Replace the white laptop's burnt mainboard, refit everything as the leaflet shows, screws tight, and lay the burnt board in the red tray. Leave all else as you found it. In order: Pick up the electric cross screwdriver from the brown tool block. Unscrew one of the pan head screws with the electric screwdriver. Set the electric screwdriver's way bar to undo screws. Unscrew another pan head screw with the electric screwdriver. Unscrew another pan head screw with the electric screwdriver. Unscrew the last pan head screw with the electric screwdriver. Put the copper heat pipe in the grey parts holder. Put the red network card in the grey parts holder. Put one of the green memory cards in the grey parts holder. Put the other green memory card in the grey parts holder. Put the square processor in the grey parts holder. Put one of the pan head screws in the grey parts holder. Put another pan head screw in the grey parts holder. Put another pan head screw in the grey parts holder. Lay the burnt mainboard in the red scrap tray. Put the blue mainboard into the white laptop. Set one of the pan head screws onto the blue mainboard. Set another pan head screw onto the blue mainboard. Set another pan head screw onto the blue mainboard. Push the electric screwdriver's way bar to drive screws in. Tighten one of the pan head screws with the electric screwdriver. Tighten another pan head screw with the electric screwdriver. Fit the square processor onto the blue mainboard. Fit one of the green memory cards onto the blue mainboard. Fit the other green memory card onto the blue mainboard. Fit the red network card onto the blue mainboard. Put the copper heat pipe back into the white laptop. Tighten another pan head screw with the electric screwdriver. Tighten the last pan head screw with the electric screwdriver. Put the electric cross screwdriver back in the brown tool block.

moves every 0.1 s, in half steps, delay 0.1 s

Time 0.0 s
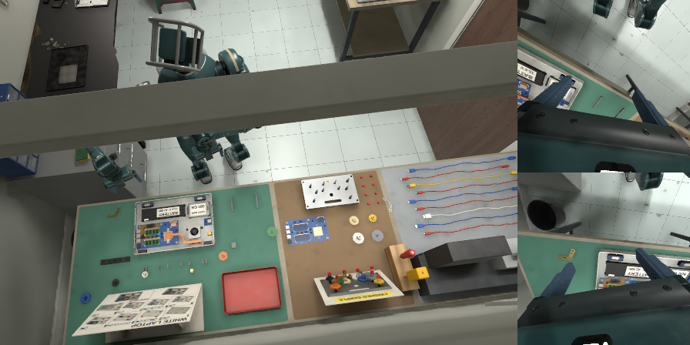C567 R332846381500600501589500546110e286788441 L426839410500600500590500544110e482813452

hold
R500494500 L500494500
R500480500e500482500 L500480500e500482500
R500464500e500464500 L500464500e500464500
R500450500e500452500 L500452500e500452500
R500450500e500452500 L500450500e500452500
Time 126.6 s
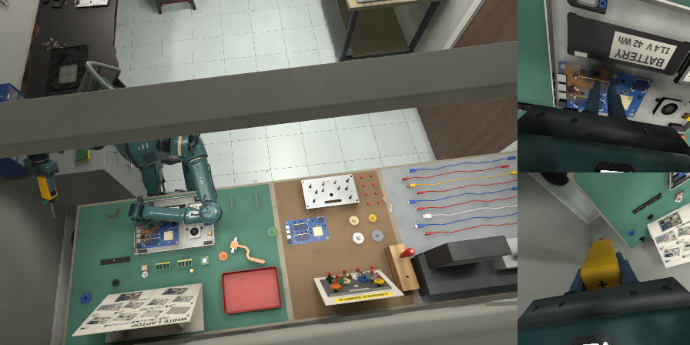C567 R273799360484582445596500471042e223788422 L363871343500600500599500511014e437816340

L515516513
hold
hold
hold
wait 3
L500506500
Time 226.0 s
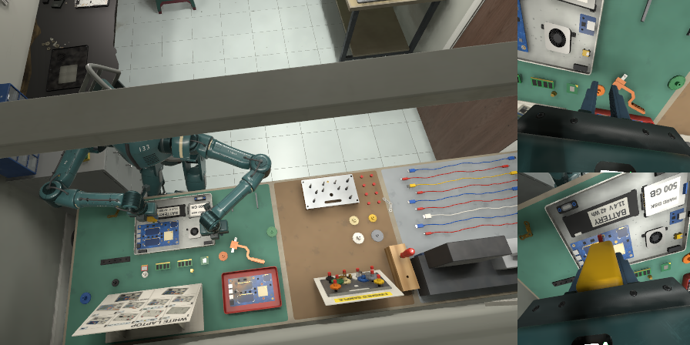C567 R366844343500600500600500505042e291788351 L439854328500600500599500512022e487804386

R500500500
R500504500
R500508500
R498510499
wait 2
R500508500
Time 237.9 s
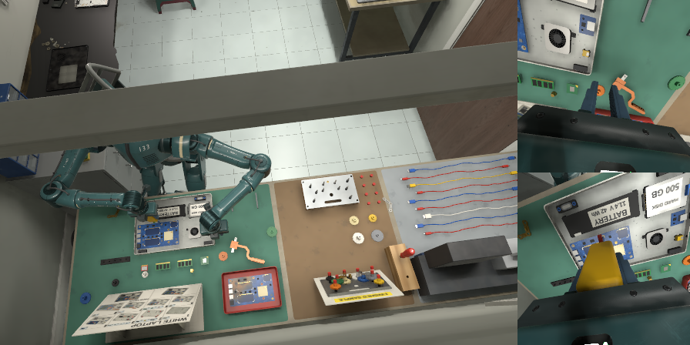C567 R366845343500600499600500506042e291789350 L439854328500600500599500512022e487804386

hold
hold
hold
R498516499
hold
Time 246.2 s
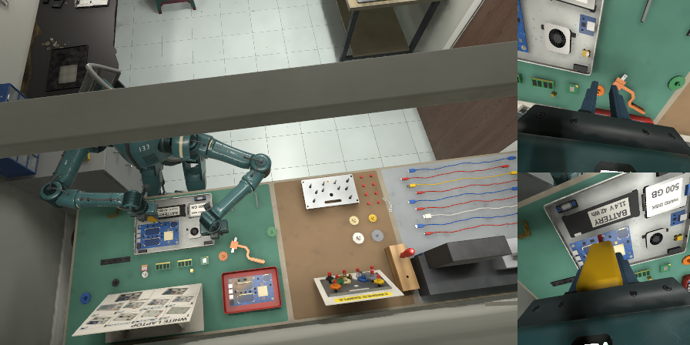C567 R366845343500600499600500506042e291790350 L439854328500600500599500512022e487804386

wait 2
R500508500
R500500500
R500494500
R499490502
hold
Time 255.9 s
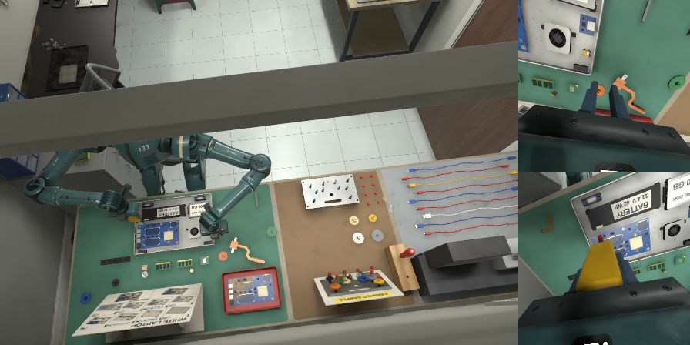C567 R347839342501600499600499505042e275789354 L439854328500600500599500512022e487804386

R468514497e472502512
R490512500
R497504501
hold
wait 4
R501502496
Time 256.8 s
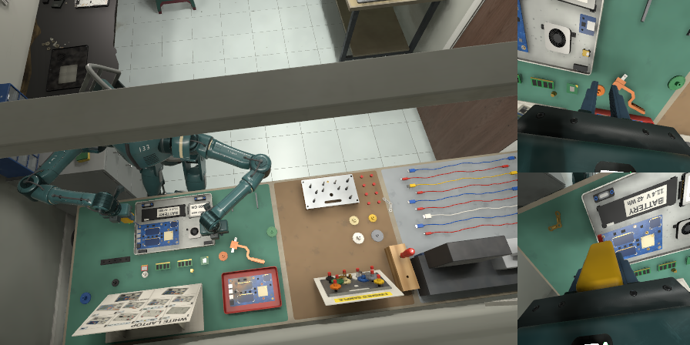C567 R340841341500600500600500505042e267790357 L439854328500600500599500512022e487804386

R500506493
R500508493
R501506496
R499504497
hold
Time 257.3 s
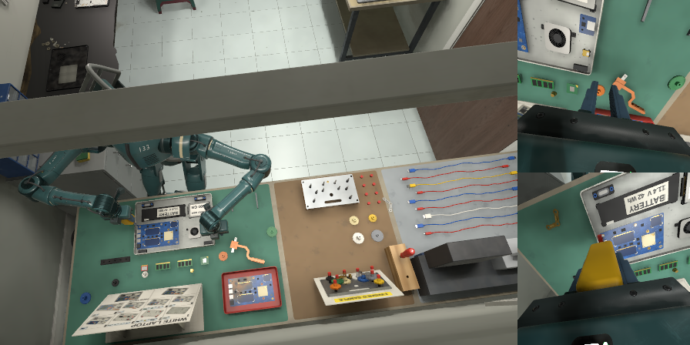C567 R340843339500600500600500505042e267791357 L439854328500600500599500512022e487804386

hold
hold
R500500500
R500504500
R500508500
R500508500
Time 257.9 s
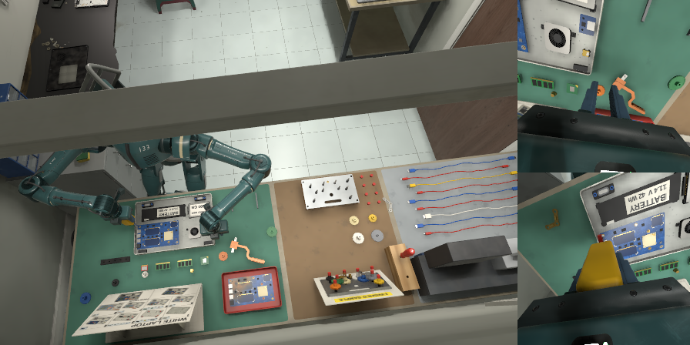C567 R340844339500600500600500505042e267791357 L439854328500600500599500512022e487804386

R500510500
hold
hold
hold
R500506500
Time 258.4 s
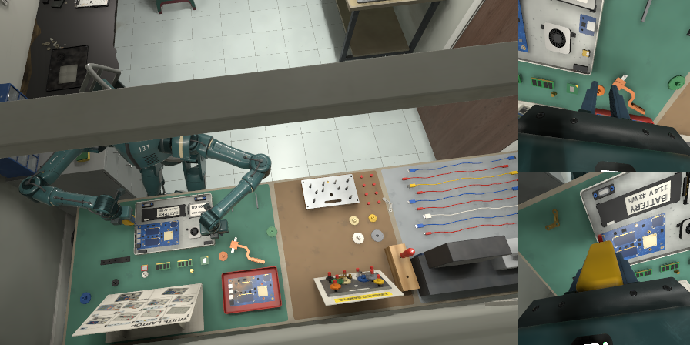C567 R340844340500600500600500505042e267792357 L439854328500600500599500512022e487804386

hold
hold
hold
R501510498
R501512498
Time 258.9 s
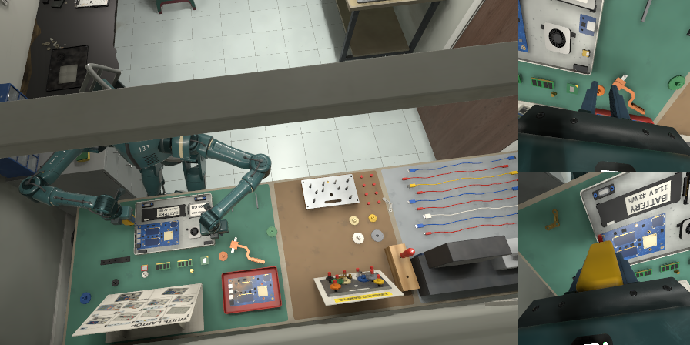C567 R340844340500600500600500505042e267792357 L439854328500600500599500512022e487804386

R500514500
R498516499
hold
hold
hold
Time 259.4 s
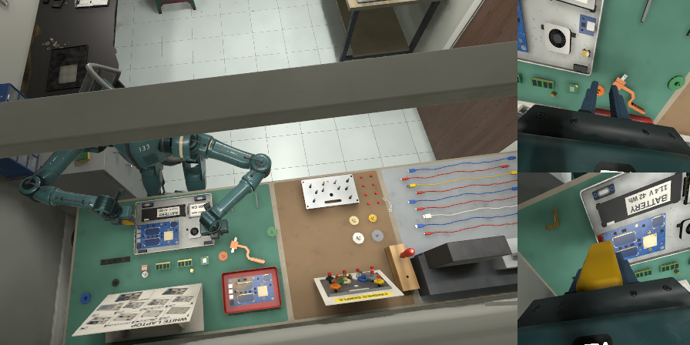C567 R340845340500600500600500505042e267792357 L439854328500600500599500512022e487804386

hold
hold
hold
hold
R500516500
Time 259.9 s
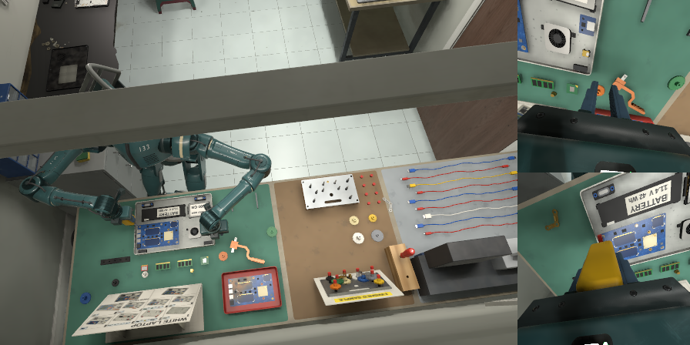C567 R340845340500600500600500505042e267792357 L439854328500600500599500512022e487804386

hold
hold
hold
hold
hold
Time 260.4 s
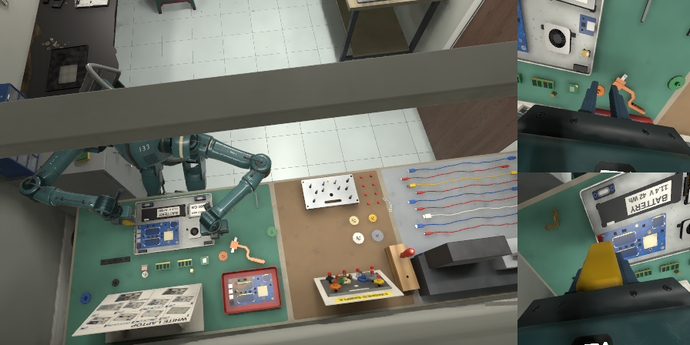C567 R340845340500600500600500505042e267792357 L439854328500600500599500512022e487804386

hold
hold
R501516498
hold
hold
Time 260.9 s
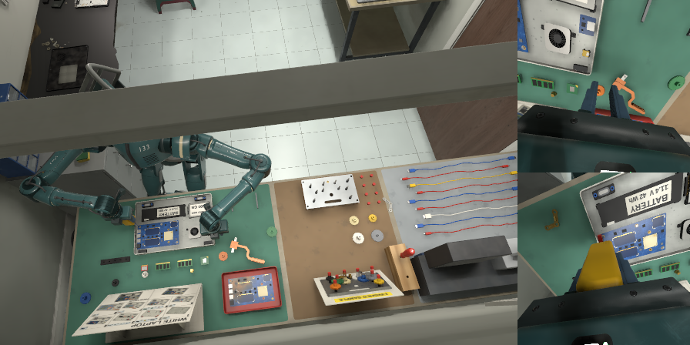C567 R340845340499600500600501505042e268792357 L439854328500600500599500512022e487804386

R498516499
hold
hold
hold
R500506500 L499500497494500498500
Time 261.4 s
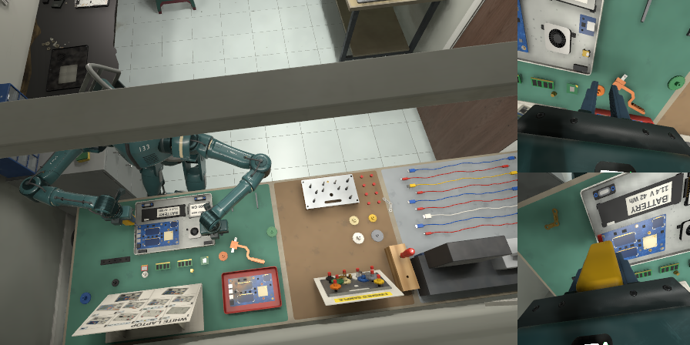C567 R340845340500600500600500506042e267792357 L439854328500600500599500512022e487804386

R498494499 L501500496485500497500
R489468502496504499500 L502500494476500496500
R472440505493504500500 L501500491469500496500
R447430514484508501500 L494504484468500497500
R424436518479510502500 L485512475472500498523
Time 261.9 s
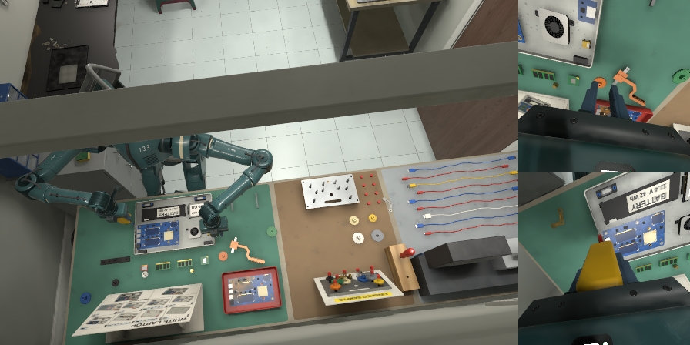C567 R336837340500600496600500503042e265789359 L439854326503598481599500513022e488802391

R413442520476512503500 L471526458482500498500
R408442521478512504500 L456542441488500499500
R408442521476512503500e424474579 L448550430493500500500
R406442523476514503500 L447554429494500498500e461534419
R406440523476514503500 L447556432494500498500
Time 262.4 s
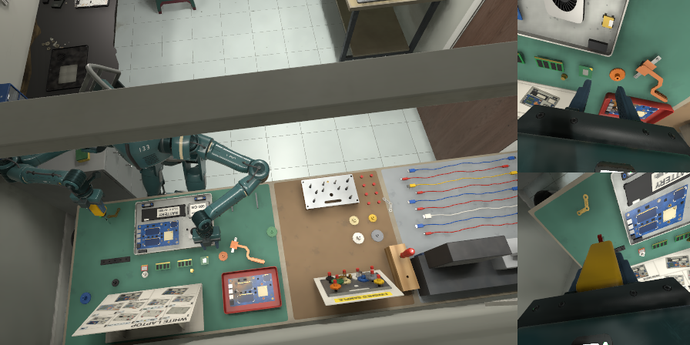C567 R314822346496597475600502492042e246782374 L429863313504595469599500513045e485807382

R406442523476512503500 L453556438494500498500
R408442521476512503500 L468552458
R409440522476514503500 L485542480
R406438523475514505500 L496524495
R410442521475512505500 L500508500
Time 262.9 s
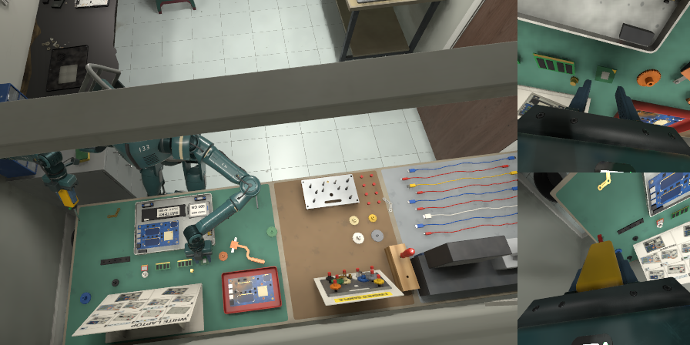C567 R289807352490589455598501480042e230783399 L421875302505594466599500513045e476815368

R427452518481510504500
R448464512486508503500
R474480506
hold
hold
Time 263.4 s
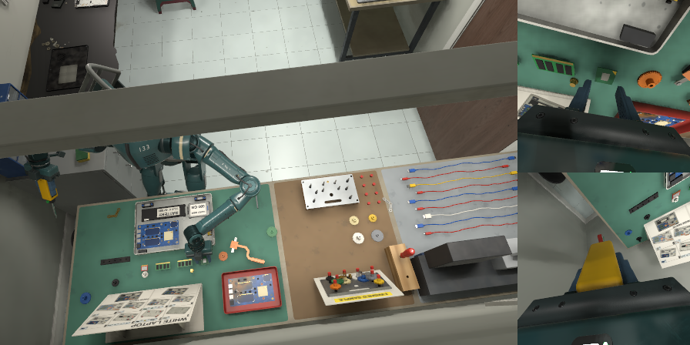C567 R275798355485582445596500474042e224788416 L421876302504594466599500513045e476815368

hold
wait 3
R500498500 L500506500
L500512500
L500520500
L501522498
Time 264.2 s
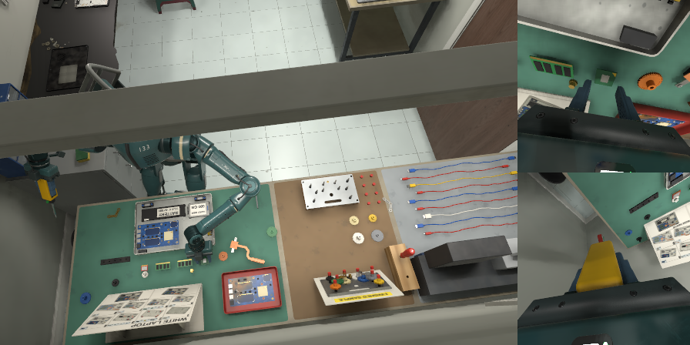C567 R275798355485582445596500474042e224787416 L421877302505594466599500513045e476816368

L501518498
L500512500
hold
hold
L500500500499500502495
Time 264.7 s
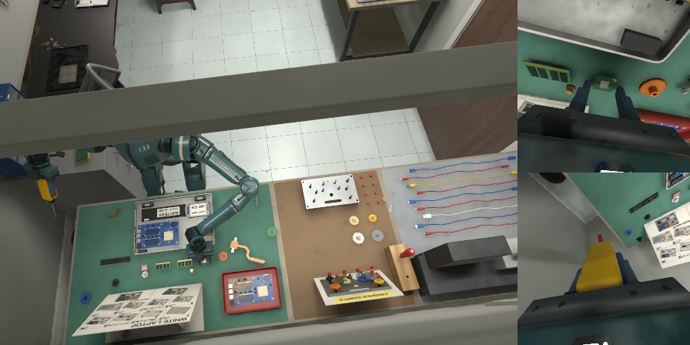C567 R275798355485582445596500474042e224787416 L421881301505594466599500513045e475817368

hold
L500500500500500500495
hold
L500500500500500500495
hold
L502498501
